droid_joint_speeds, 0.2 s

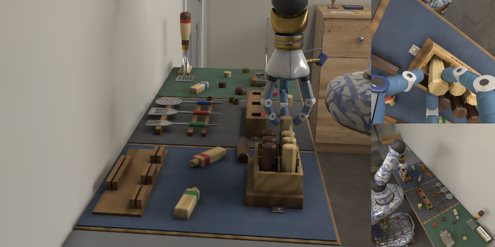R joints 3 38 57 120 -43 47 -15, 341 268 134, -2 0 -100, -8 100 0, 30, tips 0 -23 145, 21 10 146, -21 10 146. Torso joints 575. Base. Camera 411 1467 512, 11 -94 -32, -99 -12 0

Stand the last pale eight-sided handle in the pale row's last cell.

[-0.02, 0.10, -0.02, 0.03, -0.16, -0.05, 0.13, 0.89, 0.000, 0.000, 0.000, 0.000, 0.000, 0.000, 0.000, 0.000, 0.000, 0.002, 0.000, 0.000, 0.00]
